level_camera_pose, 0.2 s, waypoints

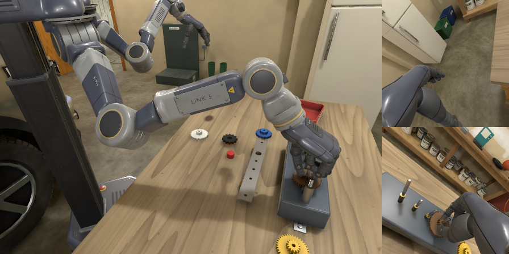R 233 352 355, 2 100 -1, 92 -2 -40, 4, tips 15 34 125, 16 60 126, 6 44 68, -10 40 61, -21 40 54. L 13 243 1108, 0 100 0, -95 0 -32, 96, tips 15 12 123, 21 -106 124, 4 -106 125, -13 -107 122, -28 -104 102. Base. Camera 429, -3 53 85, 100 5 0
R558588339502600499592498460004t500500500i500500500m500500500r500500500l500500500 L503561527500600500405500468096t500500500i500500500m500500500r500500500l500500500 B500500500

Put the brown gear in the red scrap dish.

R558587339502600499592498460000t501509498i501491497m500500498r500500498l500499499
